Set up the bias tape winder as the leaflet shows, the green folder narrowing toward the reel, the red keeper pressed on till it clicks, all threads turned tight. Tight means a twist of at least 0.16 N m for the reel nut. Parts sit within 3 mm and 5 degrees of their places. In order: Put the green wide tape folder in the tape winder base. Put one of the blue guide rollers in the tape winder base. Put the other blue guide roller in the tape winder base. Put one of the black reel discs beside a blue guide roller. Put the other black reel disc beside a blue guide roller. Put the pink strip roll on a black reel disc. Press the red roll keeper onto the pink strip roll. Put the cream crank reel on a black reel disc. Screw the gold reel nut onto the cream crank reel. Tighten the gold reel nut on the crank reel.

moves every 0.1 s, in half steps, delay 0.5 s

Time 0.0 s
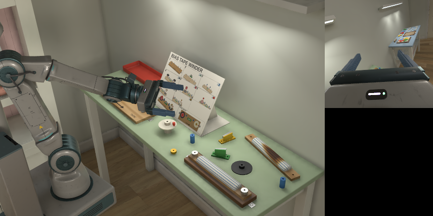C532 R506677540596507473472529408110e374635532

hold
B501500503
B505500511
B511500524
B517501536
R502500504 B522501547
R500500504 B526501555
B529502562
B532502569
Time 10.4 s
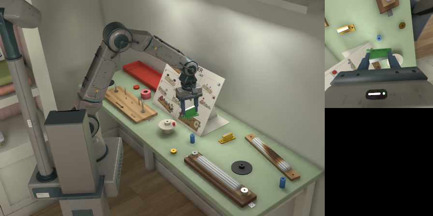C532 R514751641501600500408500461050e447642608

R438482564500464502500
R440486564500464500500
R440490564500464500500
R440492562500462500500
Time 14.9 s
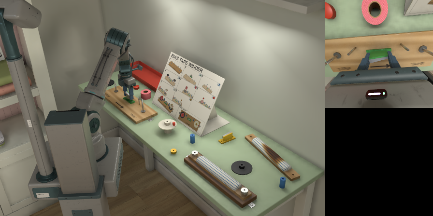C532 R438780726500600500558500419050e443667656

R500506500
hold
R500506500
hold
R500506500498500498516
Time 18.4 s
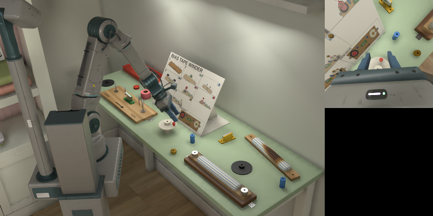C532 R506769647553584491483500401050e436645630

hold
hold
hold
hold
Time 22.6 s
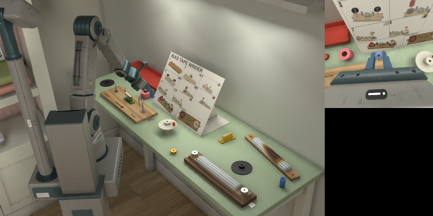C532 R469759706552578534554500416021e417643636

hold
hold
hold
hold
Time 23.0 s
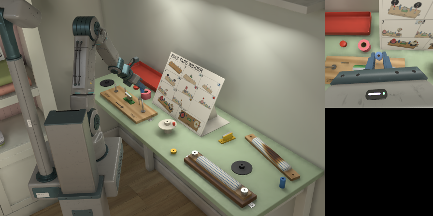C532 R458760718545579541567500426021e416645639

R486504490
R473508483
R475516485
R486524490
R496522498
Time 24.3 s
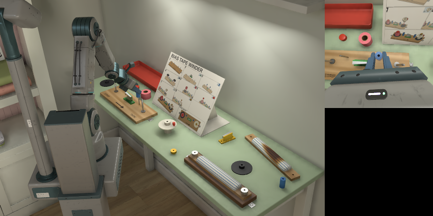C532 R453767715545579542568500427021e414647643

R500530500
R500520500
R500512500
hold
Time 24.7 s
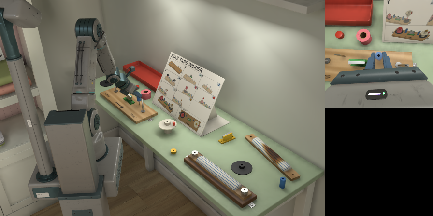C532 R453774715545579542568500427021e417651648

hold
R500500500500500500517
hold
hold
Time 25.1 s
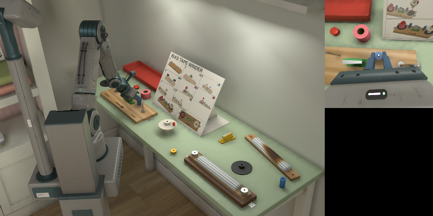C532 R453779715545579542568500427021e419654651

hold
R500494498
R504470496500502500500
R512442492500504500504
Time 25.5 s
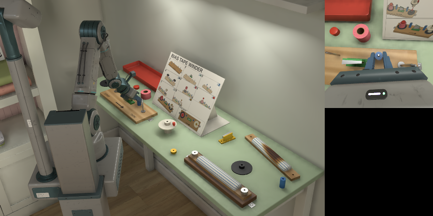C532 R453779715545579542568500427037e419654651

R533428477498510500500
R557428460498516502506
R572438447498522502500
R582450437498524502503
R584464431498526502500
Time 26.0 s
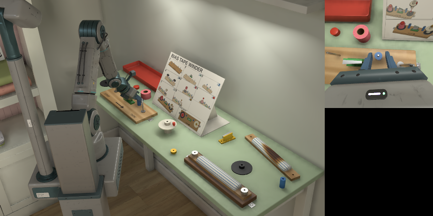C532 R454774715545579542567500426038e417650647

R584472429498526502500
R584476427498526502500
R583480423498526502500
R583484421500526502500
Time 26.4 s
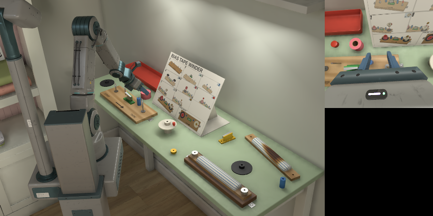C532 R466760705550580534557500418050e417642634

R581488421500524500500
R579490421498524500500
R579492419498524500500
R579494419500524500500
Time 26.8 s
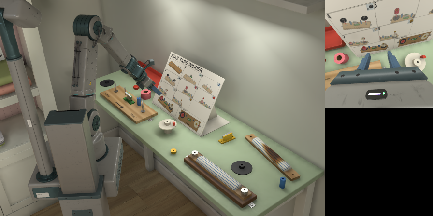C532 R485754690554581524540500409050e422639626

R577496417500522500500
R577498417500522500500
R577500417500522500500
R575502417500522500500
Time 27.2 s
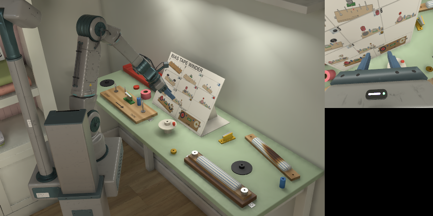C532 R502751673556581513523500403050e427639622

R573502415500520500500
R573502413500520498500
R573504413498520498500
R571506415498520498500
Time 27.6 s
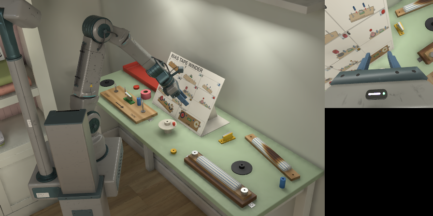C532 R519751655558582504506500400050e434640620

R571508413500518498500
R571508413500516496500
R569510412500516496500
R567512414498516496500
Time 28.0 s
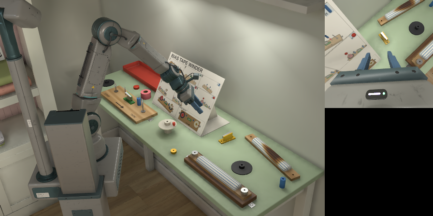C532 R535751636558581495490500400050e443642617

R567512412498516496500
R567514412498516496500
R567516412500514496500
R567516412500512496500
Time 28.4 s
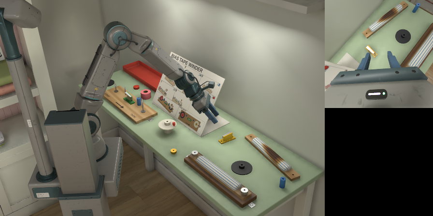C532 R551753617558581487477500403050e454647613

R565516412498512494500
R563520412498512494500
R563522412498512494500
R563524410496510494500
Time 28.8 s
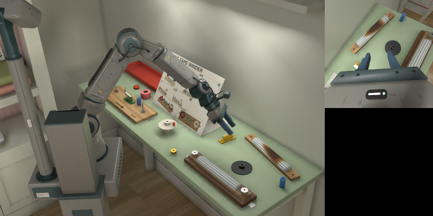C532 R566757598557579479466500406050e466654607

R563526412496510494500
R563528416496510492500
R561530418498508492500
R552530432498508494500
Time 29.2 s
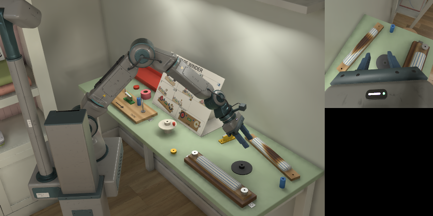C532 R580761579558577473457500410050e478663599

R538526449498506496500
R521514475498504498500
R508504492
hold
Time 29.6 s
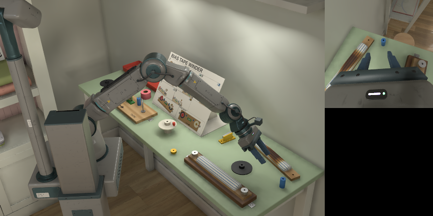C532 R594767559559574466450500413050e488676590

hold
hold
R516508497
R530520493500500500496
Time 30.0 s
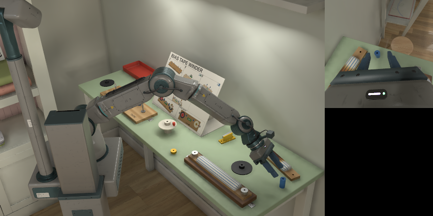C532 R601772550558572463446500416050e492684586

R528534493
R516538495500498498494
R506538502500498498500
R502536502500500500492
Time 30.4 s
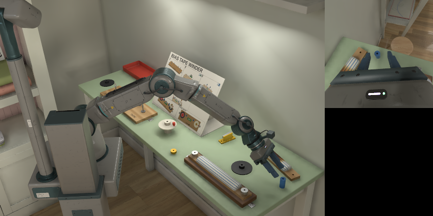C532 R602772550559572463446500416050e493685585

R500524500
R500510498
hold
hold
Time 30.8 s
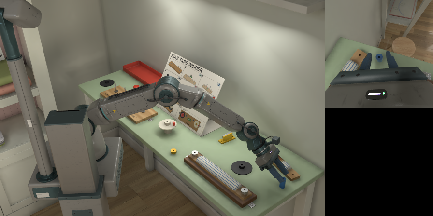C532 R606780549559572463447500415042e496694584

R498500500500500500477
hold
hold
hold
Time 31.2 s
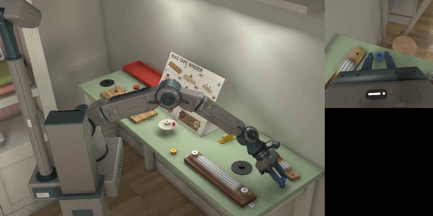C532 R606783549559572463447500415034e497696584

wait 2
R496472508
R489446518500498500500
R471432541502494502500
R454440564502490506500
R447446578502488506500
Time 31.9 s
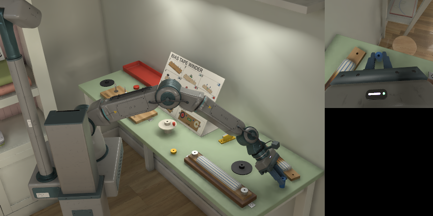C532 R606783549559572463447500415021e497696584

R441454582504488506500
R439460582504488506500
R439464582502486506500
R437466582502486506500
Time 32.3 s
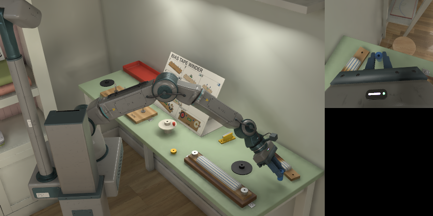C532 R602773555559573465449500414021e491682588

R435470582502486506500
R433472584502484506500
R433474584502484506500
R433476584500484506500
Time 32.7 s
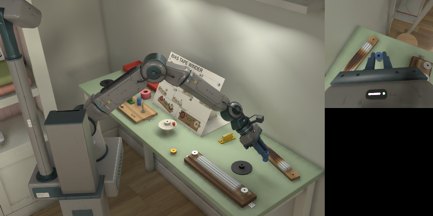C532 R589763572560575473458500409021e480666595

R431478584500482504500
R429480585502482504500
R429482583502482504500
R429484581500482504500
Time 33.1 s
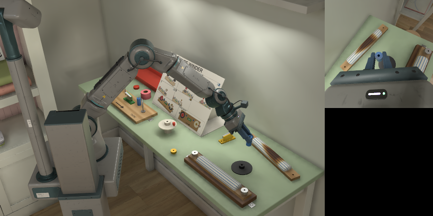C532 R575756590560578480469500405021e469655601

R429484583500482504500
R429486583500480502500
R427488581500480502500
R427488581500480502500
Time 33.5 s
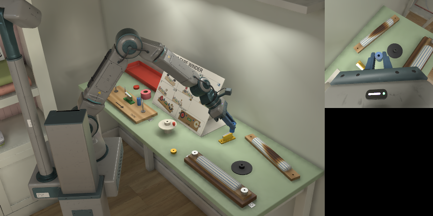C532 R560751609559580489481500402021e457647605

R427490581500480502500
R427492579500478502500
R425492579500478502500
R423494579500478500500
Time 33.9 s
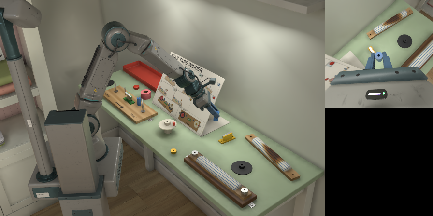C532 R544748626559581497496500400021e445641608

R423496581500476500500
R423498581500476500500
R423498579502476500500
R421500577502476500500
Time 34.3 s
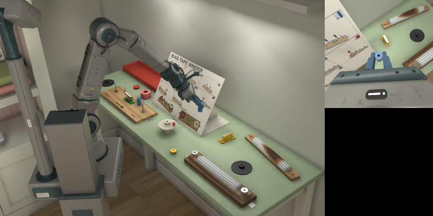C532 R528745644558581506512500401021e435638609

R421500577502474498500
R421504577500474498500
R421504579500474498500
R421506577502474498500
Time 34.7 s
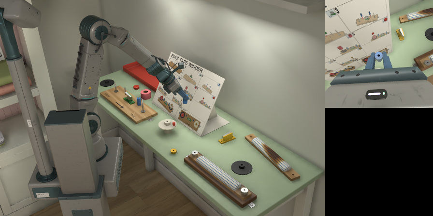C532 R511744661556581516529499404021e428636611

R419508575504472498500
R419510575504470498500
R419510575502470498500
R417512575502470496500
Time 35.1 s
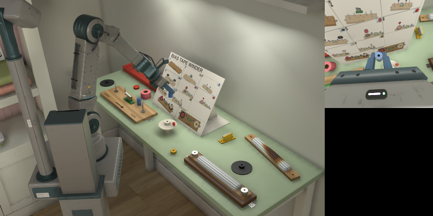C532 R494745678553580527546499411021e423635613

R416514573504470496500
R416516573506470498500
R416518573506468498500
R416522573506468498500
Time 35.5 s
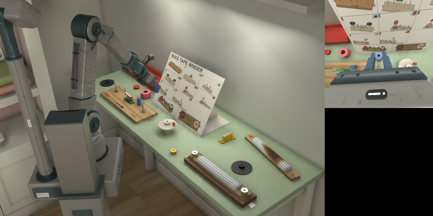C532 R476746694548579540564500423021e421636618

R416524573506468498500
R418528571506468498500
R420532567506470498500
R436532556504476498500
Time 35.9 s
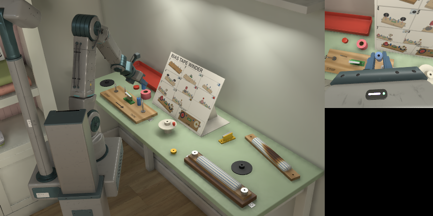C532 R458750710539576551580500440021e420639625

R453526544502482498500
R475514523502490500500
R490504506
hold
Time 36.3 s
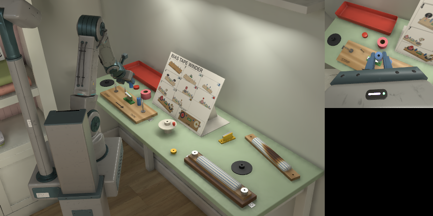C532 R440756726527573562592500460021e424644636

hold
hold
R501500520
R499502538
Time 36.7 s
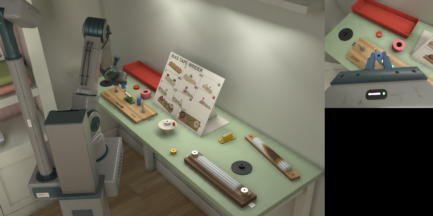C532 R431761734521572566596500470021e426648641

R498504548
R498504548
R499510536
R499520522
